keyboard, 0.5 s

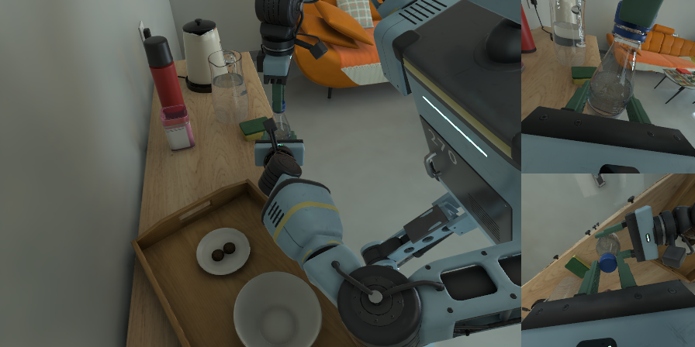R 23 396 637, -1 100 1, -19 0 -98, 30. L 23 505 646, 3 26 97, 100 0 -3, 59. Camera 615, -3 70 71, 100 5 0

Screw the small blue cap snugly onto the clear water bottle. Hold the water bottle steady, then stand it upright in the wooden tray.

R> f1 e34 x30 L> x9
